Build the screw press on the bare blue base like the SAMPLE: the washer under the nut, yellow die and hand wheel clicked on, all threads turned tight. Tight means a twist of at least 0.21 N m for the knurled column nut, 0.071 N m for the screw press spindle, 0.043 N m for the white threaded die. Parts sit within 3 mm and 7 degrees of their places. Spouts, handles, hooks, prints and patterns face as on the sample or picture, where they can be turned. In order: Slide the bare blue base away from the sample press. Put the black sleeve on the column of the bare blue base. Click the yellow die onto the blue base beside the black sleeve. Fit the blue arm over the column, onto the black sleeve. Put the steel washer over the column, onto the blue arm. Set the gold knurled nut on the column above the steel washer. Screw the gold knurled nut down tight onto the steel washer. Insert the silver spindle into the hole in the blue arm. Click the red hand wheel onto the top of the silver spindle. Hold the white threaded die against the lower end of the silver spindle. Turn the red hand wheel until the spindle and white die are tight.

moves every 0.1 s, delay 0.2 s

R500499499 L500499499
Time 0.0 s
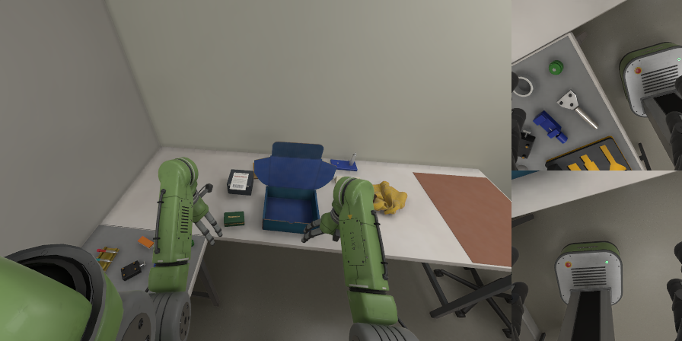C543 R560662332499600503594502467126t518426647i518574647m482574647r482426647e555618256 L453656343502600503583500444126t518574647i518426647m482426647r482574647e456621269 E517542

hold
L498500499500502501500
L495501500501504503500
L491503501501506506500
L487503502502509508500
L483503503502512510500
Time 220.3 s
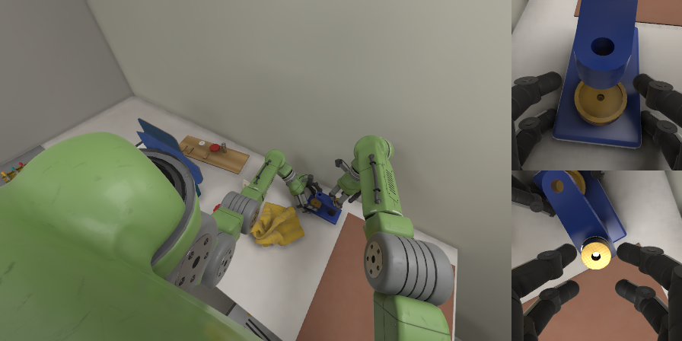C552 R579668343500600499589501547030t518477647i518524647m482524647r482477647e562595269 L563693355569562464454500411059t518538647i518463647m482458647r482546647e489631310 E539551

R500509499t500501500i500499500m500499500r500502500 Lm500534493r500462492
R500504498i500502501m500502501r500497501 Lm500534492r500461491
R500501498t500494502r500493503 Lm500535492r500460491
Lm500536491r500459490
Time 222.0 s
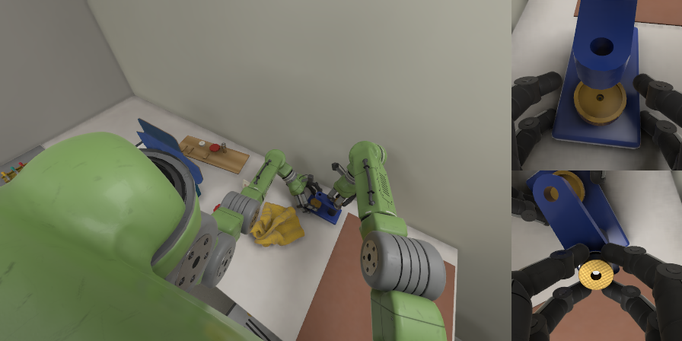C552 R579673344500600500589500546007t519488646i518511646m482511646r482489646e562597269 L563693355569562464453500411059t518538647i518463647m482458647r482545647e489631310 E539551

R499498499500509500500m500471482r500531481
R500498499501514500500t498519488i500469480m500470480r500532479
R499497498501516500500t498518489i500467476m500466476r500536475
R498498498500516500500t498518488i500462471m500464472r500539470
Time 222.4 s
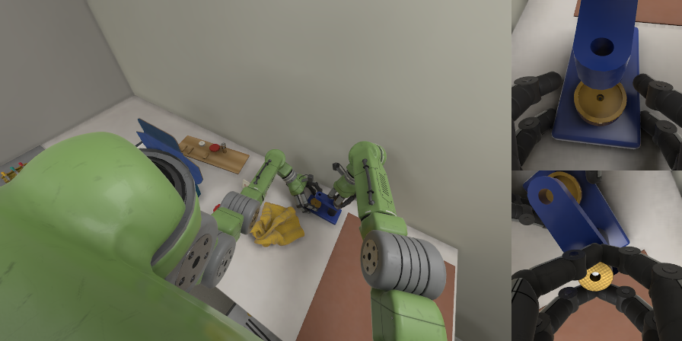C552 R579673344500600500593500536000t520501640i518507644m482504643r482494644e562597269 L562693355569562463453500412059t518538647i518463647m482458647r482545647e489631310 E539551

R499498499500516500500t498519487i500460469m500462470r500540468
R499498499501517500500
R500499498500497500500i500460468m500463471r500538469
hold
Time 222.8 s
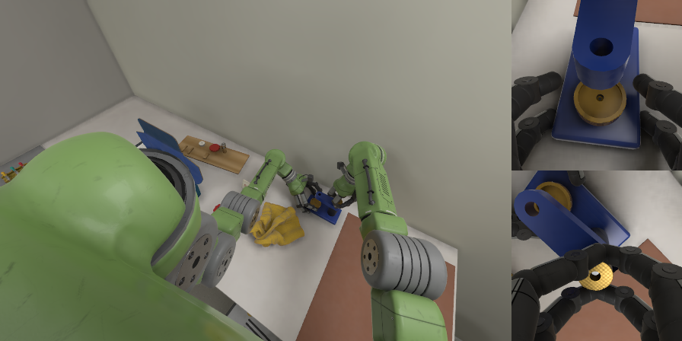C552 R579673344500600500599500514000t521501640i518508645m482504643r482497643e562597269 L562693355569562463453500412059t518538647i518463647m482458647r482545647e489631310 E539551

Ri500458467
Rt497518488r500539468
hold
Ri500459468m500464472r500539468
Rt498510494i500468478m500474482r500529479
Rt498492503i500492494m500498497r500505495
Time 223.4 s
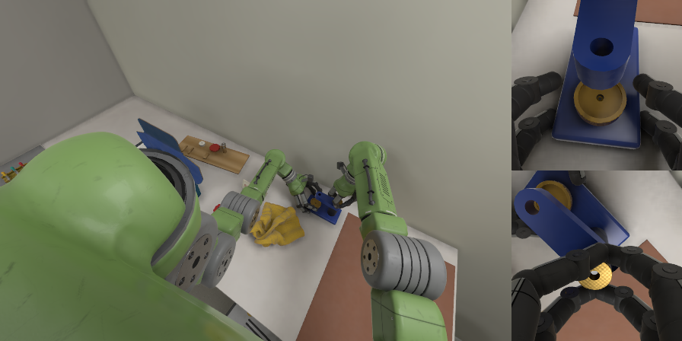C552 R579673344500600499597500522000t521503639i518509646m482502643r482496645e562597269 L562693355569562463453500412059t518538647i518463647m482458647r482545647e489631310 E539551

Rt498479506i500510500m500516503r500486501
Rt498476507i500512501m500519504r500483502
Rt497473508m500521505r500481503
Rt497481504m500511502r500485502
Rt499496501m500503501r500496501
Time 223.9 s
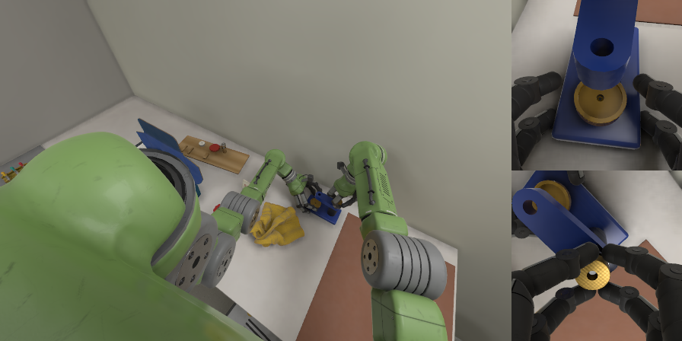C552 R579673344500600499597500522018t520483645i518517646m482516646r482484646e562597269 L562693355569562463453500412059t518538647i518463647m482458647r482545647e489631310 E539551

Rt500504499m500499500r500502500
hold
hold
Rt500502500
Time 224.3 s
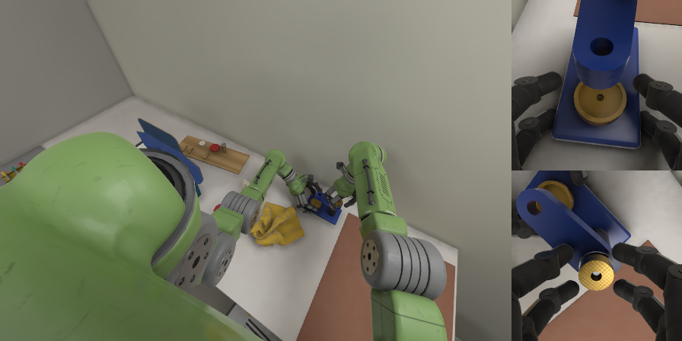C552 R579673344500600499597500523029t518476647i518521647m482522647r482477647e562597269 L563693355569562463453500412059t518538647i518463647m482458647r482545647e489631310 E539551

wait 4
Rt500505500i500495500m500494500r500505500
R499498499
Rt500505500i500495500m500494500r500505500
R499499498500501500500t500505500i500495500m500494500r500505500
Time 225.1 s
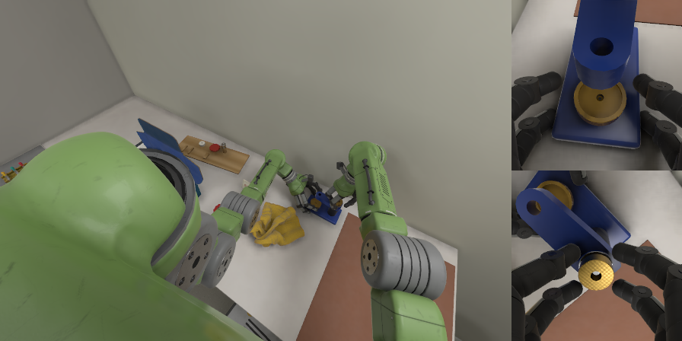C552 R579673344500600499597500523022t519481647i518519647m482519647r482480647e562597269 L563693355569562464453500412059t518538647i518463647m482458647r482545647e489631310 E539551

R500500498t500505500i500495500m500494500r500505500
R500499498500503500500t500505500i500495500m500494500r500505500
R500499498500506500500t500505500i500494500m500497500r500505500
R500499498500509500500t500501500i500494500m500499499r500506500
